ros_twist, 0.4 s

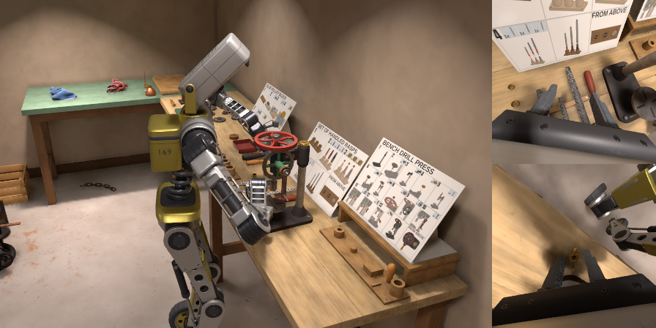R 261 -128 18, 0 -1 -100, -88 47 0, 36. L 391 211 174, 51 -17 -84, -31 -95 0, 62. Base. Camera 14 -1520 1005, 13 89 -44, 99 -14 1

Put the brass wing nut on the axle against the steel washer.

right_twist: {linear: {x: 0.000, y: -0.001, z: -0.007}, angular: {x: 0.01, y: 0.00, z: 0.01}}
right_gripper: {position: 0.000}
left_twist: {linear: {x: 0.000, y: 0.000, z: 0.000}, angular: {x: 0.00, y: 0.00, z: 0.00}}
left_gripper: {position: 0.062}
cmd_vel: {linear: {x: 0.000, y: 0.000}, angular: {z: 0.000}}
